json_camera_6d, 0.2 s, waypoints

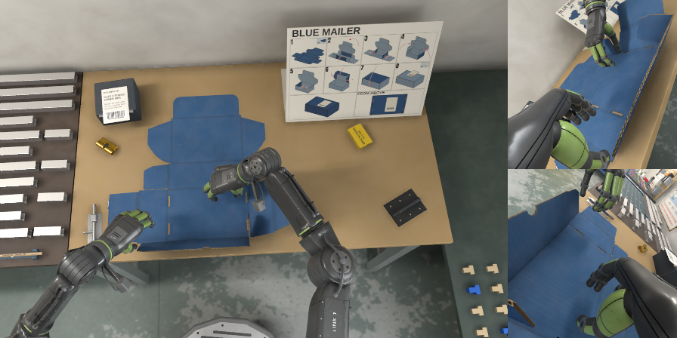R -79 73 1309, -1 36 93, -100 5 -3, 45, tips 15 17 125, 24 77 126, 6 78 125, -10 41 66, -22 39 59. L -300 177 1238, 11 17 98, -55 83 -8, 56, tips 15 -11 124, 21 -83 125, 4 -83 126, -12 -83 122, -28 -85 109. Base. Camera 1290, 0 -35 -94
{"right": {"position": [-0.079, 0.073, 1.309], "rotation": [0.056, 0.933, -0.355, -0.998, 0.049, -0.030], "gripper": 0.045, "thumb": [0.015, 0.017, 0.125], "index": [0.024, 0.077, 0.126], "middle": [0.006, 0.078, 0.125], "ring": [-0.010, 0.041, 0.066], "little": [-0.022, 0.039, 0.059]}, "left": {"position": [-0.300, 0.177, 1.238], "rotation": [0.826, 0.531, -0.189, -0.552, 0.829, -0.085], "gripper": 0.056, "thumb": [0.015, -0.011, 0.124], "index": [0.021, -0.083, 0.125], "middle": [0.004, -0.083, 0.126], "ring": [-0.012, -0.083, 0.122], "little": [-0.028, -0.085, 0.109]}, "base": [0.000, 0.000, 0.000]}

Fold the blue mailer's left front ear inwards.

{"right": {"position": [-0.081, 0.074, 1.314], "rotation": [0.056, 0.935, -0.350, -0.998, 0.050, -0.026], "gripper": 0.048, "thumb": [0.015, 0.015, 0.125], "index": [0.024, 0.078, 0.126], "middle": [0.007, 0.079, 0.125], "ring": [-0.010, 0.041, 0.066], "little": [-0.021, 0.039, 0.060]}, "left": {"position": [-0.297, 0.190, 1.256], "rotation": [0.831, 0.523, -0.191, -0.545, 0.834, -0.089], "gripper": 0.057, "thumb": [0.015, -0.011, 0.124], "index": [0.021, -0.083, 0.125], "middle": [0.005, -0.083, 0.126], "ring": [-0.012, -0.083, 0.122], "little": [-0.027, -0.085, 0.109]}, "base": [0.000, 0.000, 0.001]}
